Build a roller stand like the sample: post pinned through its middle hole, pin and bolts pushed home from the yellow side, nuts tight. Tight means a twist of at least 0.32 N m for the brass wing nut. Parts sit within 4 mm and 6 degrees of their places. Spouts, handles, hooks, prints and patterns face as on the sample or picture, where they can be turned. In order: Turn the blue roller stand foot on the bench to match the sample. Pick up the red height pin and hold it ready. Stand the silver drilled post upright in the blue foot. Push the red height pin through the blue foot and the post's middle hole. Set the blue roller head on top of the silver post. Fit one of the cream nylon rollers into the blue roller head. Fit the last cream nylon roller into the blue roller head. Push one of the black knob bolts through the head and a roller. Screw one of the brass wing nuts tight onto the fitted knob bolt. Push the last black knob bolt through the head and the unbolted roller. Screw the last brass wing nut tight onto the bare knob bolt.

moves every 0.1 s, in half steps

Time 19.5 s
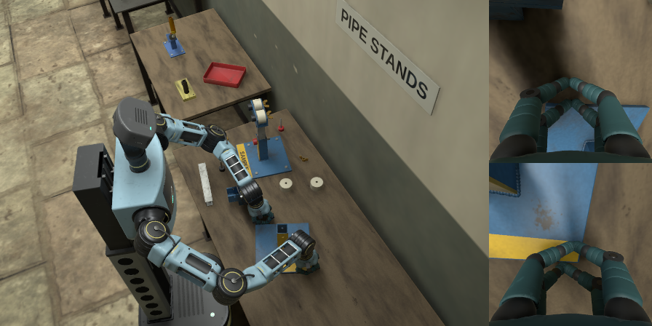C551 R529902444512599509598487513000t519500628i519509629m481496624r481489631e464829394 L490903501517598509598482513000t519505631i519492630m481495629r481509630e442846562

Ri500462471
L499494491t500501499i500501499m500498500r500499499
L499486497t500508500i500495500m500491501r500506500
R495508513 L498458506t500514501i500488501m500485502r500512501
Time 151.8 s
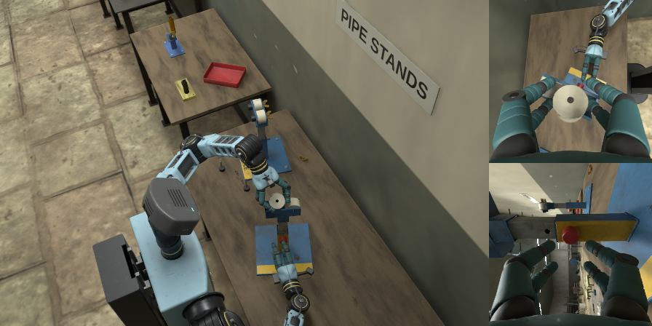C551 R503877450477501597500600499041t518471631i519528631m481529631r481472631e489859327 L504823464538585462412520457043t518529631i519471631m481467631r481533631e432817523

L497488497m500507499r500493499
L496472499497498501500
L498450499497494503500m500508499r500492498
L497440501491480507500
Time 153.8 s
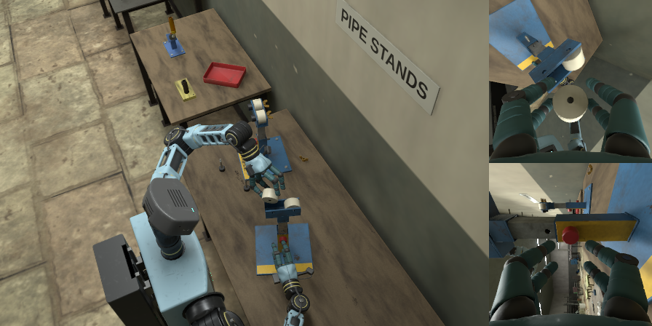C551 R503877450477501597500600499041t518471631i519528631m481529631r481472631e489859327 L500814470544575451576440477043t518529631i519471631m481468631r481532631e418811527

L493528508458438534500m500516497
L494534504471458524500
L495536502485476514500r500484497
L496528499m500517496
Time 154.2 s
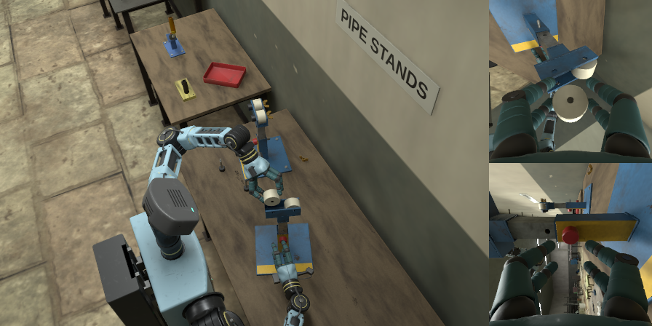C551 R503877450477501597500600499041t518471631i519528631m481529631r481472631e489859327 L500820472546573450586449506043t518529631i519471631m481468631r481532631e412812528

L498516499
L499506497500500500500r500483497
Lm500518496
Lr500483496
Lr500482496
L498500499m500519496
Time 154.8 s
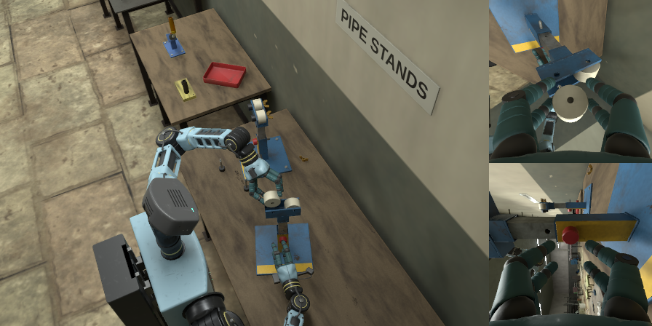C551 R503877450477501597500600499041t518471631i519528631m481529631r481472631e489859327 L500821472546573450586450506043t518529631i519471631m481468631r481532631e411812528

L498504499
L499508497497502501500m500520495r500481496
L499512497
L501514498r500481495
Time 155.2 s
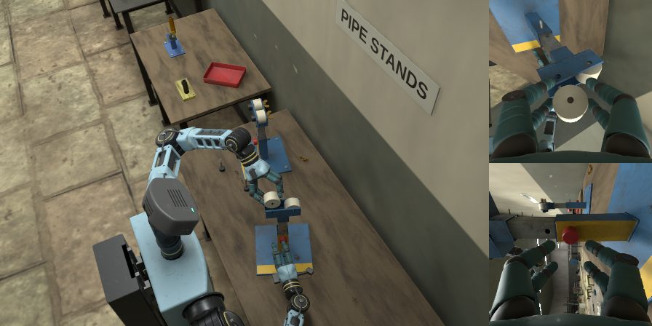C551 R503877450477501597500600499041t518471631i519528631m481529631r481472631e489859327 L500823471546573449587450506043t518529631i519471631m481468631r481532631e410813528

L501516498498500499500r500480495
L499516497m500521495
L499512497
L496508499r500479495
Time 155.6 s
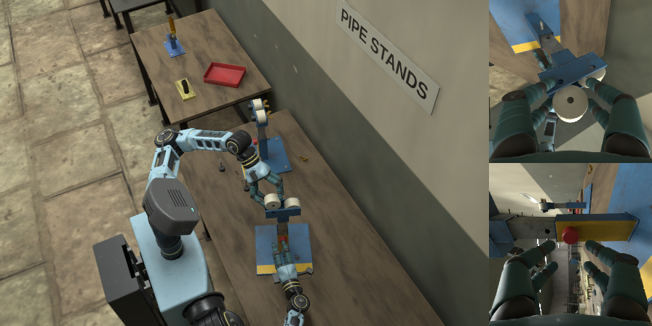C551 R503877450477501597500600499041t518471631i519528631m481529631r481472631e489859327 L500826471546572449586450507043t518529631i519471631m481468631r481532631e409813528

Lm500522494
hold
hold
L499510497m500523494r500478494
L499522497
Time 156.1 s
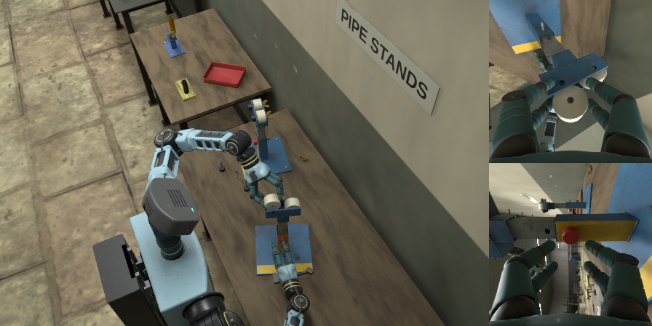C551 R503877450477501597500600499041t518471631i519528631m481529631r481472631e489859327 L500826472546572449586450507043t518529631i519471631m481468631r481532631e409813528

L499532497
L498536499m500524494r500477494
L498530499
L498520499
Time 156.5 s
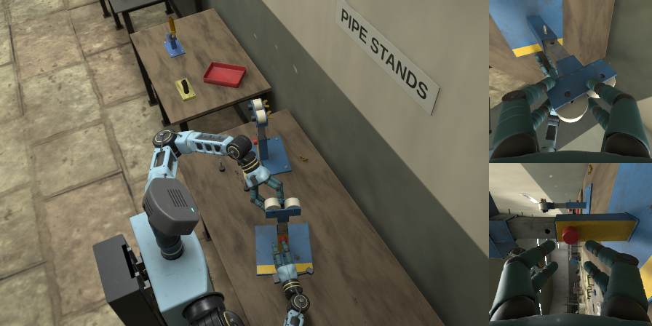C551 R503877450477501597500600499041t518471631i519528631m481529631r481472631e489859327 L500832472546572448586450507043t518529631i519471631m481468631r481531631e407814528

L499510497m500524493
Lm500525493r500476493
hold
hold
Lt500506500i500494500m500520495r500481495
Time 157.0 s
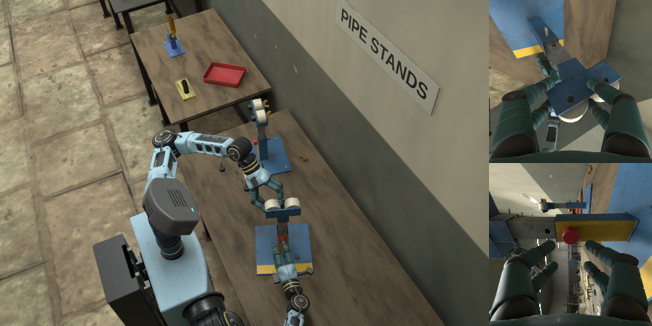C551 R503877450477501597500600499041t518471631i519528631m481529631r481472631e489859327 L500834471546572449586450507043t518529631i519471631m481468631r481531631e406814527

Lt500509500i500491500m500516496r500485496
Lm500515496r500486496
Lm500514497r500487497
Lm500513497r500488497
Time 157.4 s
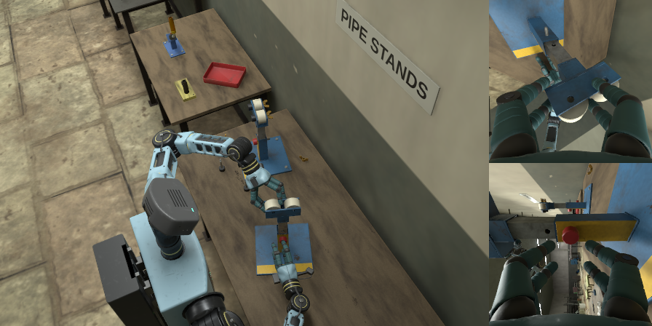C551 R503877450477501597500600499041t518471631i519528631m481529631r481472631e489859327 L500834471546572449586450507060t518538631i519462631m481468631r481532631e406814527

Lm500512497r500489497
Lm500510498r500490498
Lm500509498r500492498
Lm500508498r500493499
Lm500507498r500494499
Lm500506499r500495499
Lm500505499r500496500
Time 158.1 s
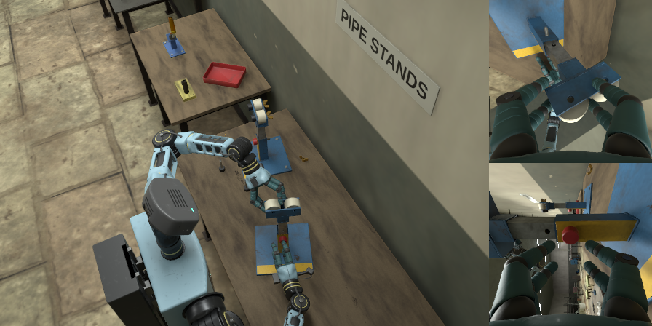C551 R503877450477501597500600499041t518471631i519528631m481529631r481472631e489859327 L500834471546572449586450507060t518538631i519462631m481468630r481533630e406814527

Lm500504500r500497500
Lm500502500r500498500
Lm500501500r500498500
Lm500501500r500499500
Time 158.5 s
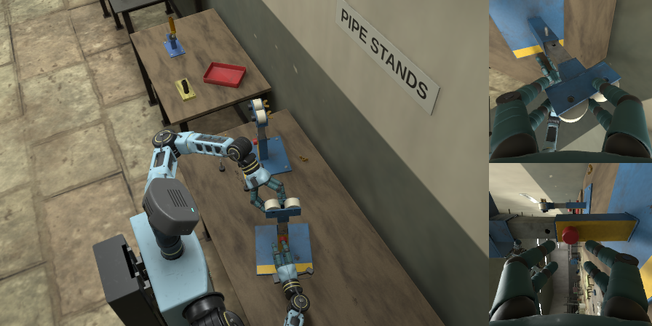C551 R503877450477501597500600499041t518471631i519528631m481529631r481472631e489859327 L500834471546572449586450507060t518538631i519462631m481467631r481533631e406814527

Lm500499500r500501500
hold
L494492500m500498500r500502500
L487482500m500498500r500503500
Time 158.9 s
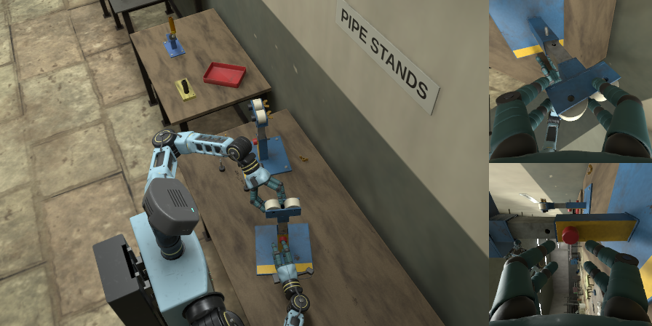C551 R503877450477501597500600499041t518471631i519528631m481529631r481472631e489859327 L500833472546572449586450507060t518538631i519462631m481465631r481535631e406814528

L477466505m500496500r500504500
L466448507
L451432513503504497500
L432422519508512490500
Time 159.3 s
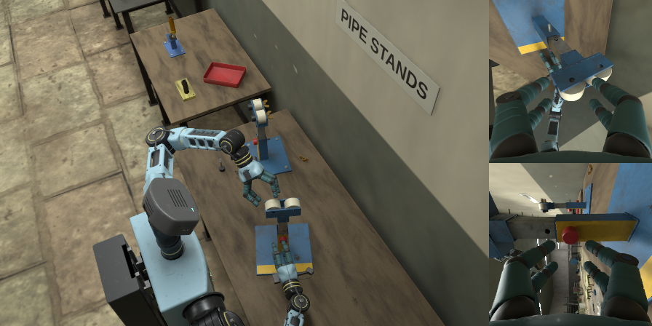C551 R503877450477501597500600499041t518471631i519528631m481529631r481472631e489859327 L494824474546572449586449505060t518538631i519462631m481462631r481538631e402810528

L415418525515520482500
L397418534522528474500
L387428545531536466500e344410431
L380440558538542458500e339430403
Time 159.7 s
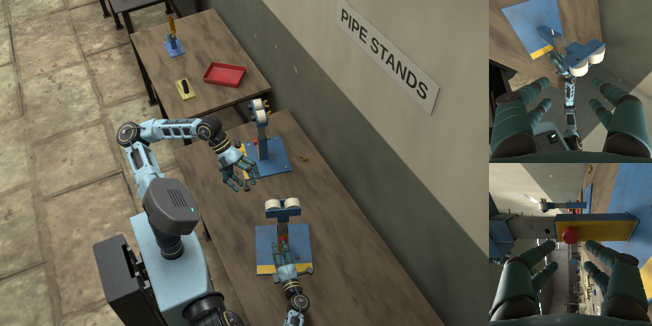C551 R503877450477501597500600499041t518471631i519528631m481529631r481472631e489859327 L476811480550572452576437484060t518538631i519462631m481462631r481538631e381796522

L382462571546546453500
L390488584551548450500
L404520593559546453500
L420548601564542457500
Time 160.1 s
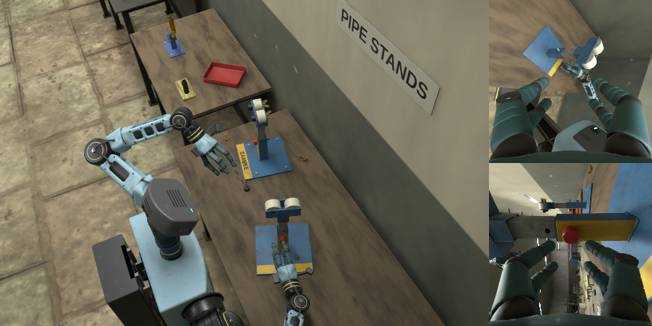C551 R503877450477501597500600499041t518471631i519528631m481529631r481472631e489859327 L459810495559570459546430446060t518538631i519462631m481462631r481538631e357793503

L441574602565534466500
L459592598564528476500
L478606592562522486500
L495614587559518495500
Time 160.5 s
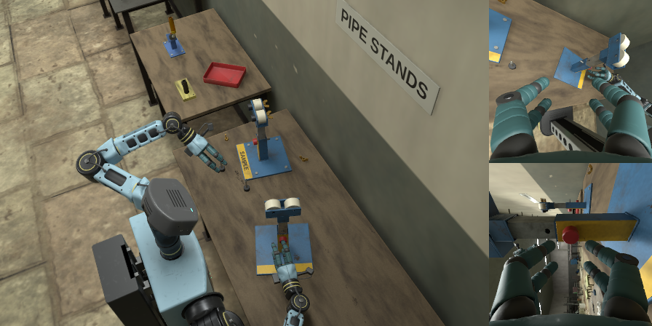C551 R503877450477501597500600499041t518471631i519528631m481529631r481472631e489859327 L453826512564572475525449418060t518538631i519462631m481462631r481538631e350799493

L507620583554516502500
L517624578550514507500e518496532
L525626573547512512500e533494550
L533626569542510515500
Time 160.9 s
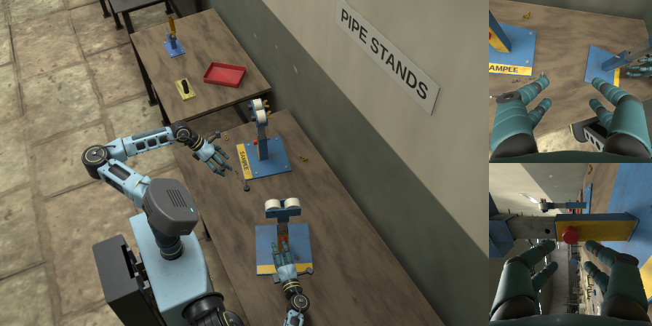C551 R503877450477501597500600499041t518471631i519528631m481529631r481472631e489859327 L456847526560580491519475405060t518538631i519462631m481462631r481538631e353798498

L539626564537508515500
L545626560535508516500
L547622553530508517500
L549616543523506514500
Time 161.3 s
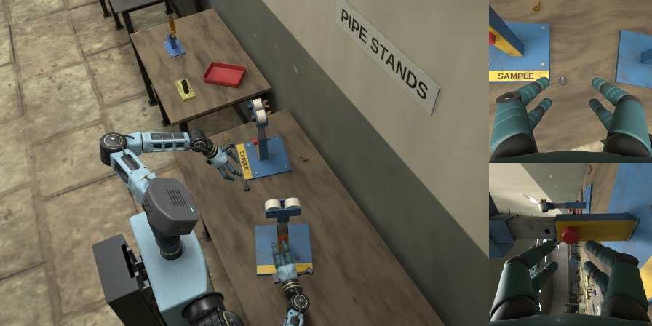C551 R503877450477501597500600499041t518471631i519528631m481529631r481472631e489859327 L464868537552585503516494401060t518538631i519462631m481462631r481538631e364798511

L543596530516504510500
L533570516
L519542507
L508522501504500501500
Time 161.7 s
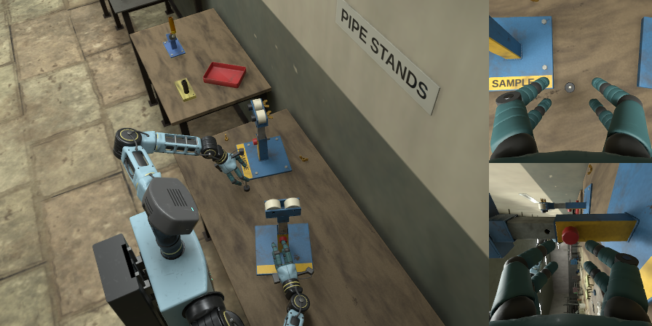C551 R503877450477501597500600499041t518471631i519528631m481529631r481472631e489859327 L469880540549587506514499401060t518538631i519462631m481462631r481538631e374801518

hold
hold
hold
hold
L501502498t500488500i500512500m500512500r500488500
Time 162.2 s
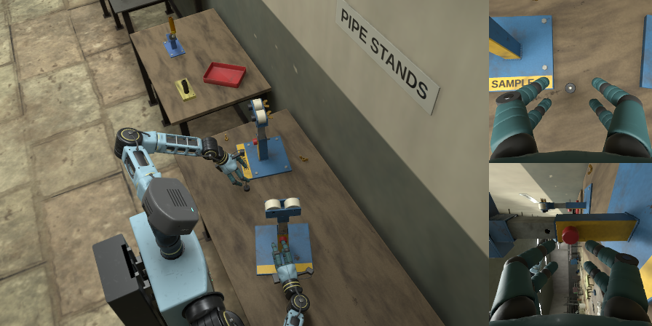C551 R503877450477501597500600499041t518471631i519528631m481529631r481472631e489859327 L470880541549587507514500401060t518538631i519462631m481462631r481538631e375801519

L504506499
L509512499t500488500i500512500m500512500r500488500
L513518500t500492500i500512500m500512500r500488500
L513522500t500494500i500505500m500505500r500495500
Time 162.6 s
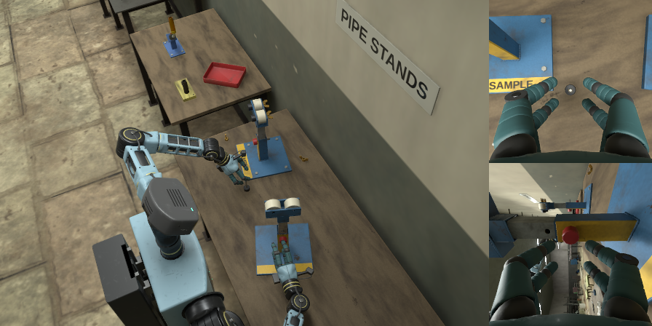C551 R503877450477501597500600499041t518471631i519528631m481529631r481472631e489859327 L471882541549587507514500401033t518524631i519475631m481475631r481525631e377802520

L515524501t500495500i500505500m500504500r500496500
L513524500t500497499i500503499m500503499r500497499
L513524498t500494498i500510497m500510498r500490498
L511520500t500497499i500503499m500503499r500497499
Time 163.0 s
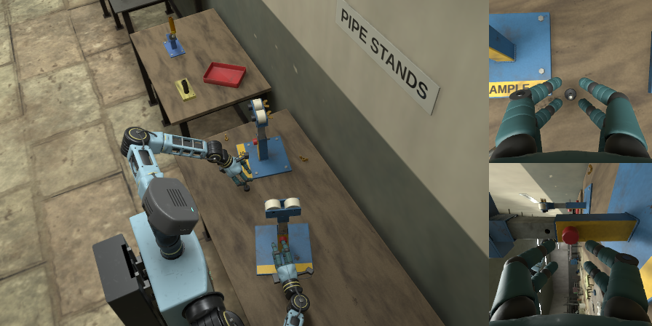C551 R503877450477501597500600499041t518471631i519528631m481529631r481472631e489859327 L473887541549587507514500401021t518519630i519481630m481481630r481519630e380803522

L511516500t500494499i500509498m500508498r500492498
L508512501t500502501i500497501m500497501r500503501
L507510498i500496502
L503508497
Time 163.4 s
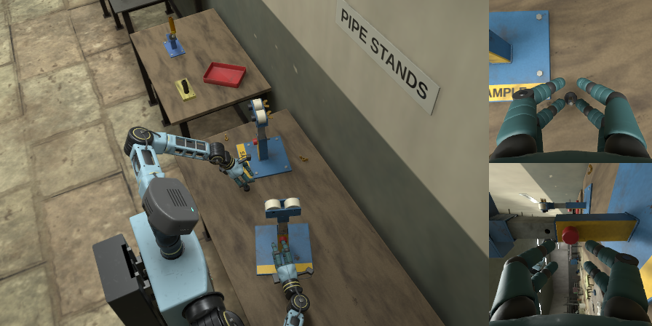C551 R503877450477501597500600499041t518471631i519528631m481529631r481472631e489859327 L475890542549587507514500401018t518517631i519484630m481483630r481517630e383805523

L503504499m500498501r500502501
L501502498
hold
hold
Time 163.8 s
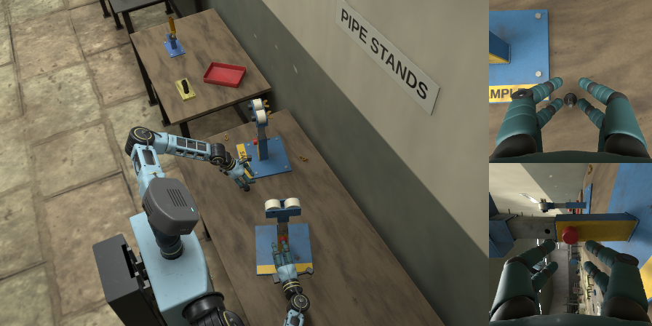C551 R503877450477501597500600499041t518471631i519528631m481529631r481472631e489859327 L476891542549587507514500401021t518519631i519481631m481481631r481519631e384805523

L499498497501500498500
hold
hold
hold
Lt500495500i500506500m500505500r500495500
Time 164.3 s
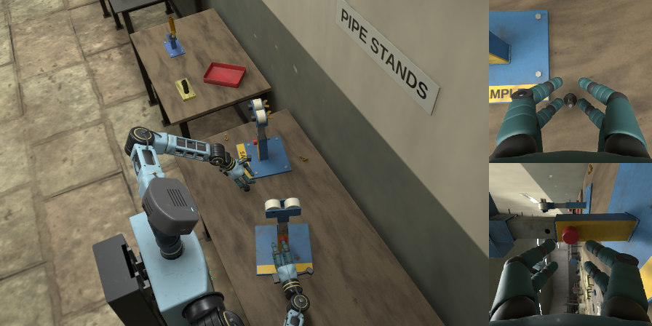C551 R503877450477501597500600499041t518471631i519528631m481529631r481472631e489859327 L476891542550586507514500401021t518519631i519481631m481481631r481519631e383805523

hold
Lt500495500i500506500m500505500r500495500
Lt500495500i500506500m500505500r500495500
Lt500495500i500506500m500505500r500495500
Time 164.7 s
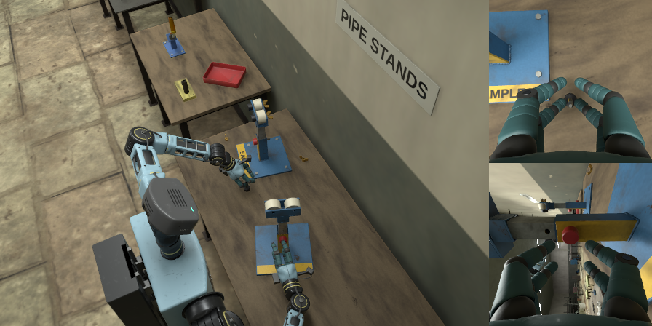C551 R503877450477501597500600499041t518471631i519528631m481529631r481472631e489859327 L476891542550586507514500401009t518513631i519488631m481487631r481513631e383805523

Lt500495500i500506500m500505500r500495500
Lt500495500i500506500m500505500r500495500
Lt500495500m500500499r500500499
Lt500499499i500503498m500504498r500496498
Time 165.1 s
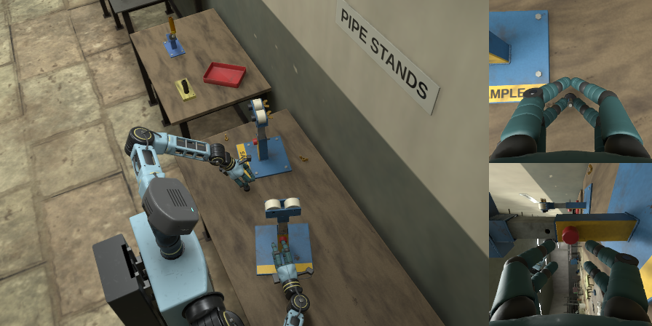C551 R503877450477501597500600499041t518471631i519528631m481529631r481472631e489859327 L476891542550586507514500401000t518507631i519493632m481489632r481511632e383805523

Lt500496497i500509495m500510495r500489495
Lt500499498i500505497m500506498r500494498
hold
hold
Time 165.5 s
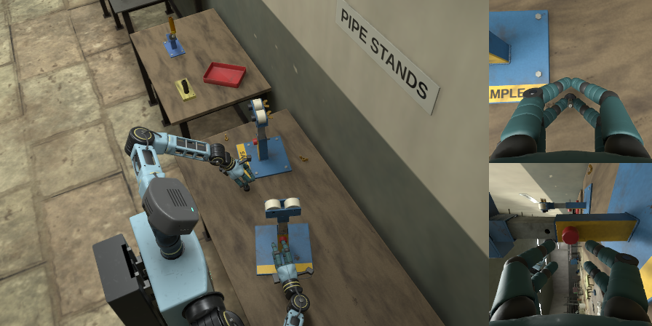C551 R503877450477501597500600499041t518471631i519528631m481529631r481472631e489859327 L476891542550586507514500401000t518508630i519495631m481489631r481510631e383805523

R504482495494498498500i500501500r500499500 L499486497
R511462493489496494500 L501472498
R520430492480492491500 L501438496497498497500
R527406490472488488500 L503406492490496492500e464488483
